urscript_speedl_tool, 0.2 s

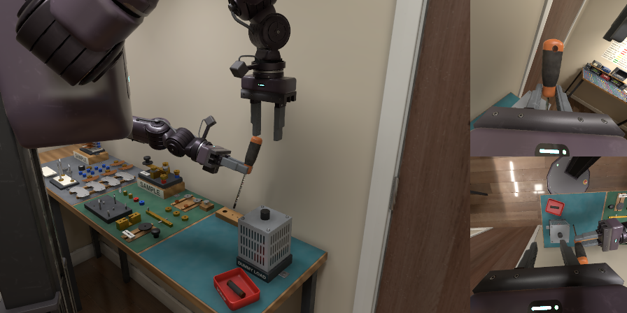R 67 219 721, 0 100 0, -77 0 64, 46. L 23 355 838, 88 23 -42, -34 -31 -89, 26. Base. Camera 647, 0 36 93, 100 1 0

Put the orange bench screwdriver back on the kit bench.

speedl(in_tool([0.120, -0.155, 0.010, 0.00, 0.00, 0.00]), a=5) # right
rq_move(149) # right
speedl(in_tool([-0.069, -0.056, -0.070, 0.78, -0.33, -1.00]), a=5) # left
rq_move(255) # left
set_base([0.000, 0.000, 0.00])
